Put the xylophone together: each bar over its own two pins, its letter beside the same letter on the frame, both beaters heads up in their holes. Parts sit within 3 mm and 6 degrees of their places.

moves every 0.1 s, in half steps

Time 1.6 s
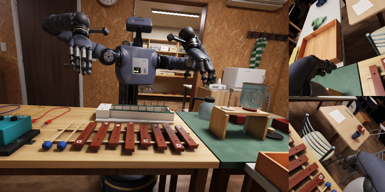C512 R447507386500600500543500410096t515488623i521606624m504606625r487607622l472604602e372455456 L557509399500600500457500590096t515512623i521394624m504394625r487393622l472396602e595491479

hold
B501500495
B503500481
R498500500 B506500463
L496500497 B509500448
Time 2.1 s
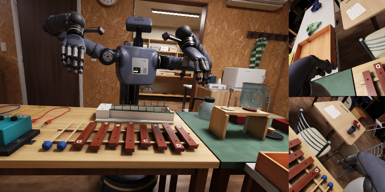C512 R438507388500600500536500407096t515488623i521606624m504606625r487607622l472604602e369455461 L548509393500600500464500593096t515512623i521394624m504394625r487393622l472396602e593491472

R494502499 L494500497 B511499439
L496500499 B511499437
B510499441
B508500451
B506500465
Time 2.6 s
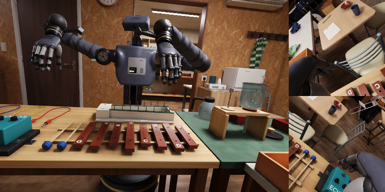C512 R409507396500600500515500401096t515488623i521606624m504606625r487607622l472604602e357456483 L517509377500600500485500599096t515512623i521394624m504394625r487393622l472396602e578491444

R504498501 L504500501 B503500483
hold
R506500499 L506500501
hold
hold
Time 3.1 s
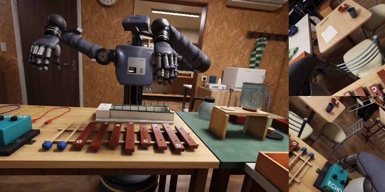C512 R408507396500600500514500401096t515488623i521606624m504606625r487607622l472604602e357455486 L516509376500600500486500599096t515512623i521394624m504394625r487393622l472396602e576491440

hold
hold
hold
hold
hold
Li501500500r500513502l500503502
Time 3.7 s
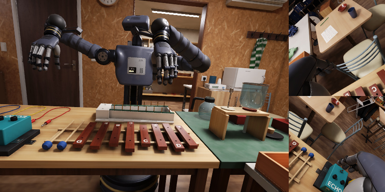C512 R408507396500600500514500401096t515488623i521606624m504606625r487607622l472604602e357455486 L515509376500600500486500599096t515512623i521394624m504394625r487393622l472396602e576491440

Li502500500m501500500r500540494l502524507
Lm502500500r502561468l506556494
Li502500500r503552450l507561465
Lr502526453l504539454
Lr501505474l502511464
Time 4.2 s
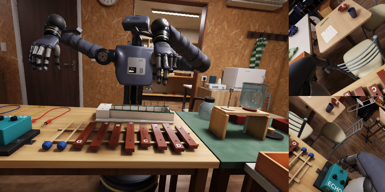C512 R407507396500600500514500401096t515488623i521606624m504606625r487607622l472604602e357455486 L515509376500600500486500599096t515512623i524395624m506394625r490460577l479462576e576491440

Ll500500488
Lr500499497l501500498
Lr500500498l501500498
Ri501500500r500487501l500497502
Ri502500500m501500500r500460494l502476507
Rm502500500r502439468l506444494
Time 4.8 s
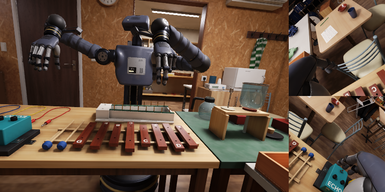C512 R407507396500600500514500401096t515488623i522605624m504606625r487591622l472598606e357455486 L515509376500600500486500599096t515512623i524395624m506394625r490460566l479462561e576491440

Ri502500500m502500500r503448451l507439465 Ll500499499
Rr502474452l505461454
Rr501495473l502489464
Rl500500487
Rr500500498l501500497 Lt500498501i500503501m500502500
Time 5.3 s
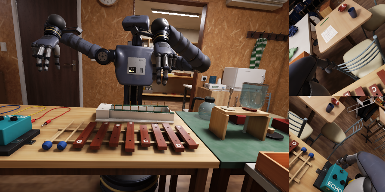C512 R407507396500600500514500401096t515488623i524605624m506606625r490540567l479538562e357455486 L515509376500600500486500599096t515512623i524395624m506394625r490460566l479461560e576491440

Rr500500499l501500498 L500500500500496500500t500490501i500513501m500510500
L498500502500492500500t500489501i500515501m500512500
L496500503500476500500t500487501i500512500m500512500
L493500505500458500500t500488500i500510500m500512500
Rl500501499e500500500 L489500506500442500500t500488500i500511500m500512500e455470484
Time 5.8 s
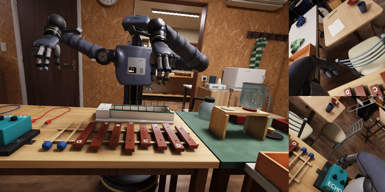C512 R408507396500600500514500401096t515488623i524605624m506606625r490540566l479538561e357455486 L515510376500600500468500595072t515497625i524412626m506409625r490460566l479461560e572490439

L487500508500432500500t500488500i500511500m500512500e451446484
L487498508500428498500t500488500i500511500m500512500e442432486
L487500508500426498500t500489500i500505500m500511500e436430490
L487514508500426500500t500497500i500505500m500505500e435440495
L487536508500426500500t500498500m500503500e431458495
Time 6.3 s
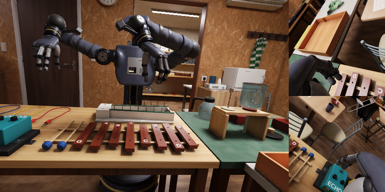C512 R407507396500600500514500401096t515488623i524605624m506606625r490540566l479539560e357455486 L511511378500600500416500554040t515481625i524425626m506426625r490460566l479461560e557474436

L489564508500426500500e430484493
L489588508500428500500t500491499i499505499m500505499r500500499l500500498e432516491
L489602506500438500500t500499500i500501500m501500500r500500501l500500499e442544492
L491606505500452500500t500499500i500499500m501500500r500500501e459560493
L495604505500472500500r500500501l500500501
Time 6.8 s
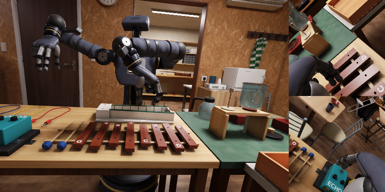C512 R407507396500600500514500401096t515488623i524605624m506606625r490540566l479539560e357455486 L508532380500600500400500500034t515478624i523429625m506428625r490460566l479461559e540480433

L498602502500488500500i500499500
L502588500
L500568500
L500538500
L500514502
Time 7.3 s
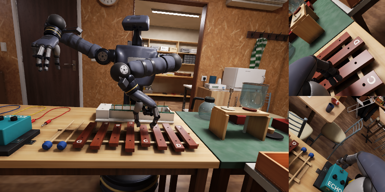C512 R407507396500600500514500401096t515488623i524605624m506606625r490540566l479539560e357455486 L508555380500600501400501491036t515479624i524427625m507428625r490460566l478461560e537493433

hold
hold
L500510500498500502500
L500522500
L500530500e496528501
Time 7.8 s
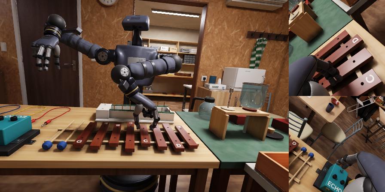C512 R407507396500600500514500401096t515488623i524605624m506606625r490540566l479539560e357455486 L508558380500600500400500491036t515479624i524427625m507428625r490460566l478461560e538494433

L500530500e496534503
L500524500e496528503
L500516500e498512502
L500508502
hold
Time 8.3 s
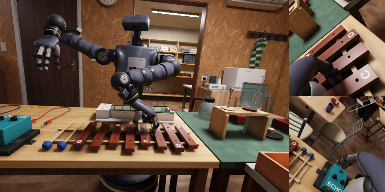C512 R407507396500600500514500401096t515488623i524605624m506606625r490540566l479539560e357455486 L507564380500600500400499491036t515479624i524427625m507428625r490460566l478461560e537500434

hold
hold
L500500500t500495500i500505500m500505500
L500502500
Lt500495500i500505500
Lt499500500i500506500m500505500
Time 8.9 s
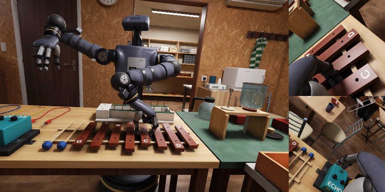C512 R407507396500600500514500401096t515488623i524605624m506606625r490540566l479539560e357455486 L508564380500600500400500491029t515475625i524432626m507432625r490460566l478461560e537500434

Lt500496499i500502499m499502499r500500499
L500498500t501490498i499504499m499504499r500500497l501500498
L500486500t502482496i499505498m499505498
L500468500t501483496i499507499m500506498r500500497l501500497
L500434500t501483495i499508498m500508497r500500497l501500497
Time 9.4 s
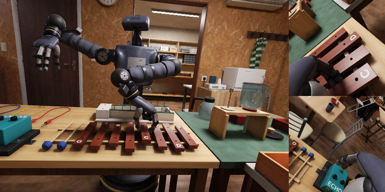C512 R407507396500600500514500401096t515488623i524605624m506606625r490540566l479539560e357455486 L507559380500600500400499491026t515474624i523432626m506432625r490460563l479461557e538498434

L499406504500504500500t501484496i499509498r500500497
L491398511500520500500r500500497l501500498e526438497
L485412522500536500500r500500497l500500498e530434498
L474444534500556500500e539438503
L467474543500570500500r500499497l500500498e537432507
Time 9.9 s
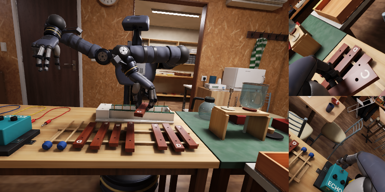C512 R407507396500600500514500401096t515488623i524605624m506606625r490540566l479539560e357455486 L503538386499600499403500525026t515474624i523433626m506433625r490460559l479461554e546483433

L466492547500578500500e534434510
L466500549502580500500e538454511
L464500549502580500500r500499499l500499499
L464500547502580500500
L464500547500580500500e545500508
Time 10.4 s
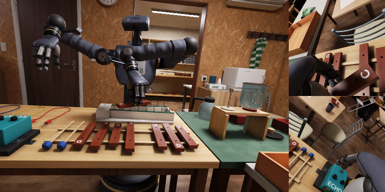C512 R407507396500600500514500401096t515488623i524605624m506606625r490540566l479539560e357455486 L493537399500600500447500585026t515474624i523433626m506433625r490459557l478460552e556471436

L464498547500580502500r499499499l500499499
L464500547500578502500
L464498547500578500500
L464500547500580500500e536498511
L464500547500580500500e536498511
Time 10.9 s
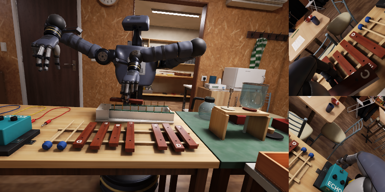C512 R407507396500600500514500401096t515488623i524605624m506606625r490540566l479539560e357455486 L483537412500600500520500598026t515474624i523433626m506433625r490458556l478459551e567472438

L464500547502580502500e534502512
L464498545502580502500e530504510
L464498545500580500500e517504506
L464500547500580500500e510504503
L464500547502578502500e502504500
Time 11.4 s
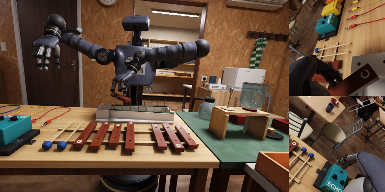C512 R407507396500600500514500401096t515488623i524605624m506606625r490540566l479539560e357455486 L473537426501600500582499557026t515474624i523433626m506433625r490458556l478459551e572472440

L465500543502576502500e496506497
L469502536500568502500e485514492
L474510532500556502500e483520490
L485524520500534500500
L495534509500514500500
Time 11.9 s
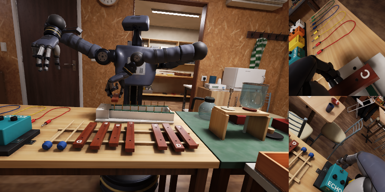C512 R407507396500600500514500401096t515488623i524605624m506606625r490540566l479539560e357455486 L467541434500600500599500512026t515474624i523433626m506433625r490458556l478459551e569476438

L500524502
L502510500
L500500500500500500500
hold
L500500500
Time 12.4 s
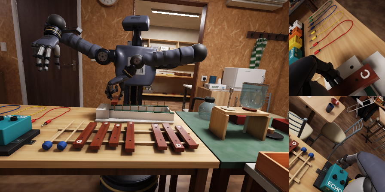C512 R407507396500600500514500401096t515488623i524605624m506606625r490540566l479539560e357455486 L466543434500600500599500511026t515474624i523433626m506433625r490458556l478459551e569478438

L498504500
L498506502502502498500
L498510502
L498512500
L500516500
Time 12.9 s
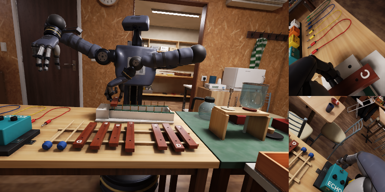C512 R407507396500600500514500401096t515488623i524605624m506606625r490540566l479539560e357455486 L466546434501600501600499510026t515474624i523433626m506433625r490458556l478459551e568480437

L502518500
L502518500
L500516500
L498516502
L500516502
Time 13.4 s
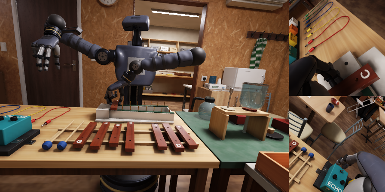C512 R407507396500600500514500401096t515488623i524605624m506606625r490540566l479539560e357455486 L466550434501600501600499510026t515474624i523433626m506433625r490458556l478459551e567483437

hold
L500502500
hold
L500500500
Lt500484496r500499499l500499500
R500500500
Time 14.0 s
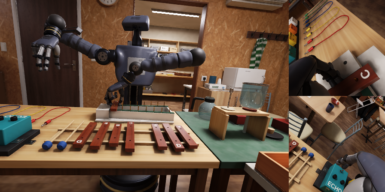C512 R407507396500600500514500401096t515488623i524605624m506606625r490540566l479539560e357455486 L466551434501600501600499510026t515474624i523433626m506433625r490458556l478458551e567483437

R496502501501504496500
R490504501503508494500
R486508504503512490500
R482510504504516485500
R480514503506520483500
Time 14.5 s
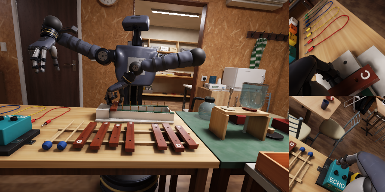C512 R404509397510599503503502400096t515488623i524605624m506606625r490540566l479539560e354459487 L466551434501600501600499510026t514474624i523433626m506433625r490457556l478458551e567484437

R480516503507522479500
R482522504509524477500
R486526504512526472500
R490530501514526470500e486548504
R498536500516526468500e487562496
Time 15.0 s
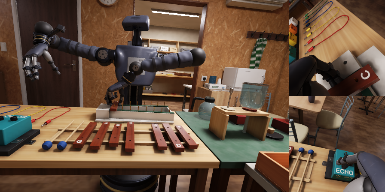C512 R402516398536593508481515403096t515488623i524605624m506606625r490540566l479539560e351470490 L466551434501600501600499510026t514474624i523433626m506433625r490457556l478458551e567483437

R508540499518528467500e490564489
R518542498522526467500e494564483
R531542494524524465500e497564474
R545542492526522464500e504564467
R557540490528518468500e508562457 Le500500502
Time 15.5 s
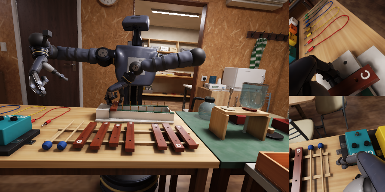C512 R411527397567573514470544416096t515488623i524605624m506606625r490540566l479539560e350488484 L466551434501600501600499510026t514474624i523433626m506433625r490457556l478458551e567483437

R567538489531516472500e513558448
R579532487531512474500e520548439 Le500494500
R589528490534508479500e527538430
R594520492534506485500e532526425 Lt502484496
R598516493533506492500e538516422
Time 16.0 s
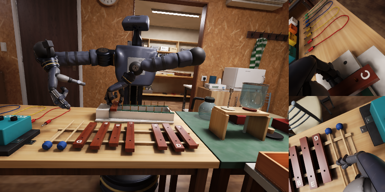C512 R435534394581552527474573437096t515488623i524605624m506606625r490540566l479539560e356500467 L466552434501600501599499510026t514474624i523433626m506433625r490457556l478458551e567483437

R596512497532504498500e544502420
R593508500529502504500e548490421
R585504503526504513500e552478422
R577502504525504519500e556462424
R565498503521506523500e556448432
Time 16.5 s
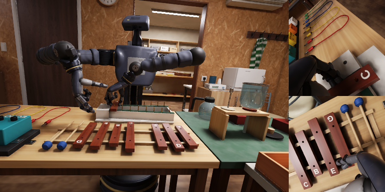C512 R456535395579550536466584457096t515488623i524605624m506606625r490540566l479539560e369496445 L466552434501600501600499510026t515474624i523433626m506433625r490457556l478458551e567483437

R553496501516508528500e555442440
R538496499510510533500e558436450
R522496497507512537500e557432458
R507496493504514542500e558428466
R492494487498516545500e557426474
